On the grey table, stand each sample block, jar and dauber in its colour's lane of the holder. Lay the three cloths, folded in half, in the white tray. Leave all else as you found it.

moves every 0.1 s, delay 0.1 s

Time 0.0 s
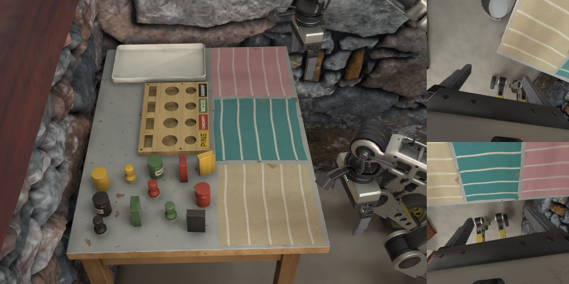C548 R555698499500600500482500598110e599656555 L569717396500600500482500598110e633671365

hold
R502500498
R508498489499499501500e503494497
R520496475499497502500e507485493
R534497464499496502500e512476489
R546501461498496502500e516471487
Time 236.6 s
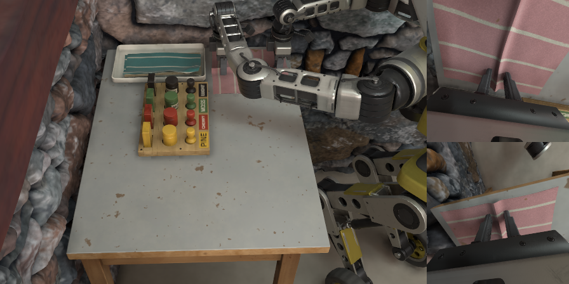C548 R550750557500600500502500400027e621689570 L505751557500600500502500400027e523701488

hold
R500504501500500500494 L499504500500500500494
hold
R500503501500500500494 L499504501500500500494
hold
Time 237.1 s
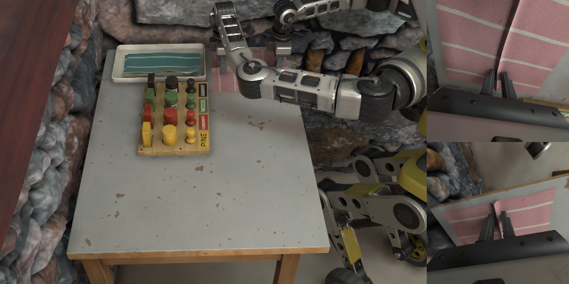C548 R550750557499600500502500400011e621689571 L505751557500600500502500400011e523701488

R500504501500500499496 L500505500500500500497
L500504500
R500503500 L500504500500500499497
hold
R500504500500500500495
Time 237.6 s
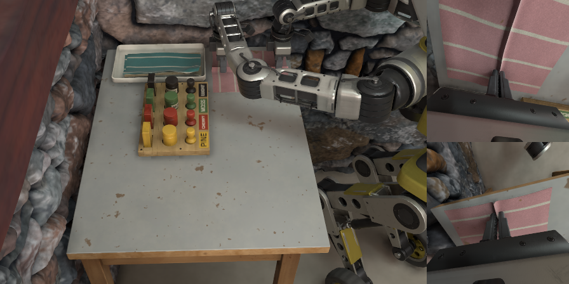C548 R550750557500600500502500400006e621689570 L505751558500600501502501400003e523701488

hold
hold
R500503500 L500505500
hold
hold
R500504500 L500504500
hold
hold
hold
R500503500
hold
hold
R500504500
hold
hold
R500503500
L500505500
R500504500
L500504500
hold
hold
R500503500
hold
hold
R500504500
hold
hold
R500503500 L500505500
hold
R500504500
L500504500
hold
hold
hold
R500503500
hold
hold
R500504500
hold
hold
L500505500
R500503500
hold
R500504500 L500504500
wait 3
R500503500
hold
hold
R500504500
hold
hold
L500505500
hold
hold
R500501500 L500502500
R500498500 L500499500
R500492500 L500493500
R500485500 L500486500
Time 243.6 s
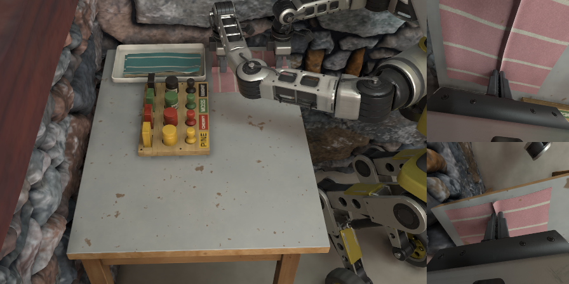C548 R550749557500600500502500400002e621688570 L505749557500600500502500400003e523700488

R500479500 L500479500
R500475500 L500475500
R500471500 L500471500
R500469501 L499469500
R500469500 L500468500
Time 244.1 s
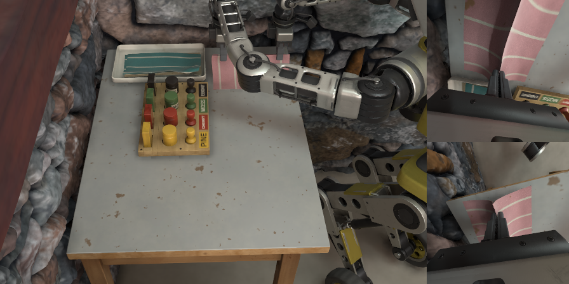C548 R550735558500600500502500400002e621681570 L505735557500600501502501400003e523694489

R500468500 L500468500
R500468500 L500468500
R500468499500500501500 L500469499500500501500
R499469498501500502500 L500469498501500502500
R499469497502500502500 L499469497502500502500e501483497
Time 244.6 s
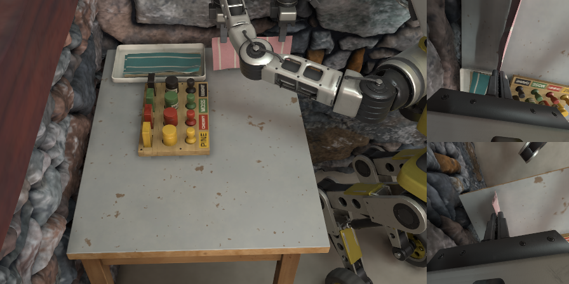C548 R550717557498600501502501400002e622672567 L505717557499600501502501400003e524686491

R499471496503500502500 L499471497502500502500e501480495
R500474496503500502500 L499473497502499502500e501480495
R500479497 L500478497502499502500e500484497
R500484498501500501500 L500484498501500502500e501488496
R499489499501500501500 L499490498e502490496
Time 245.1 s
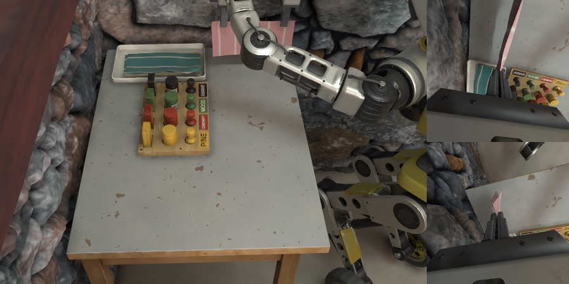C548 R550704555496600505502505400002e622665563 L505704555495600505502505400003e525676488

R499493499 L499493499e502493497
L499497500
hold
hold
hold
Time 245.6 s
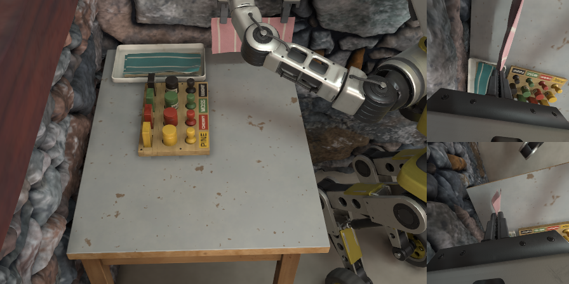C548 R549702555495600505502505400002e622664562 L505702555495600505502505400003e525674488

hold
B500500506
B500500519
L499500499501500500500 B500500536
L499500498 B500500550
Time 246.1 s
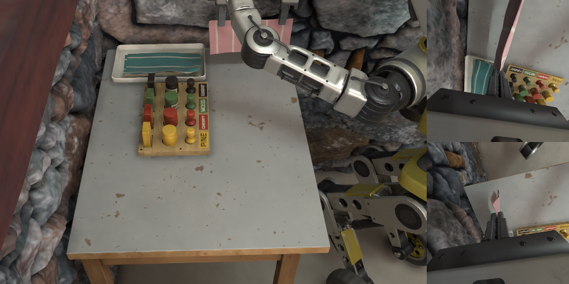C548 R546702550495600505507505400002e617664561 L501702547494600505508505400003e525674481

B500500560
R500500499 L500500499 B500500566
B500500566
B500500561
B500500552
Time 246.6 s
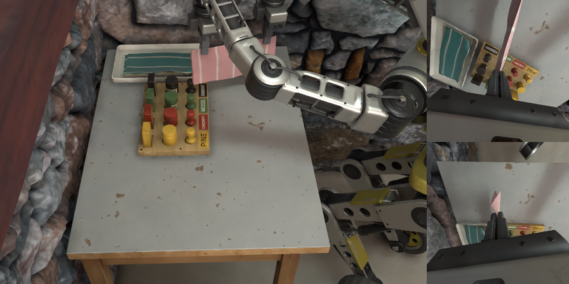C548 R532702524494600503531505405002e599664552 L489702511494600504531506405003e528675452

B500500539
L500500501 B500500523
R500500501
R500500502 L500500502
hold
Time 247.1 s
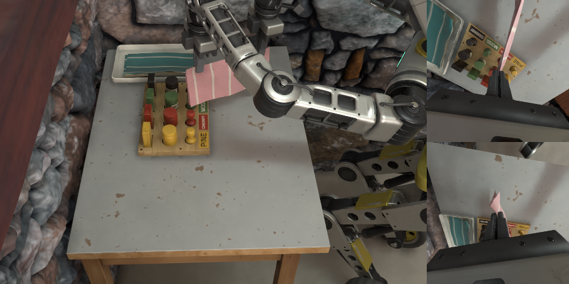C548 R529702516494600503538505408002e593664549 L487702499493600503539506408003e531675444

hold
hold
R500500500
hold
hold
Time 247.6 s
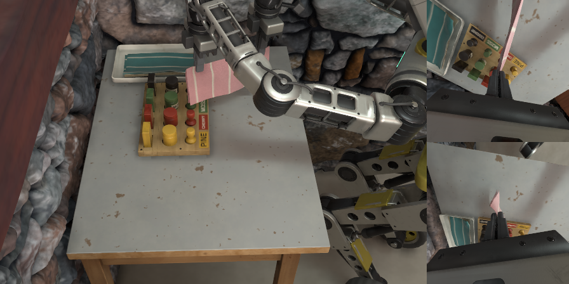C548 R529702516494600503538505408002e593664549 L487702499493600503538506408003e531675444

hold
hold
hold
hold
hold
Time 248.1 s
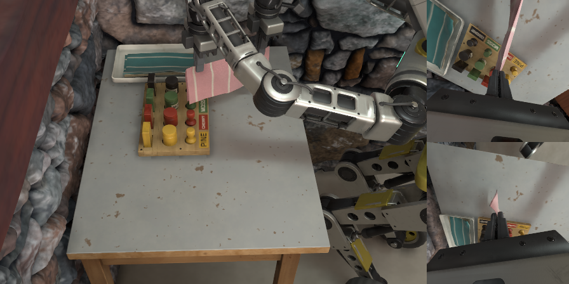C548 R529702516494600503538505408002e593664549 L487702499493600503538506408003e531675444

hold
hold
hold
hold
hold
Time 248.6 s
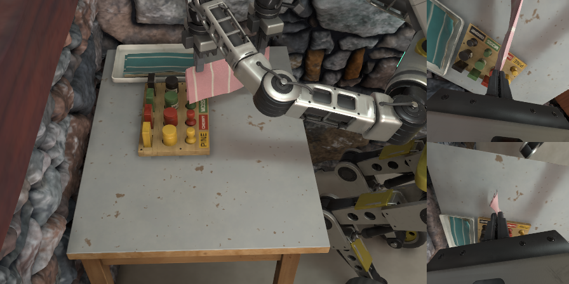C548 R529702516494600503538505408002e593664549 L487702499493600503539506408003e531675444

hold
hold
hold
hold
hold
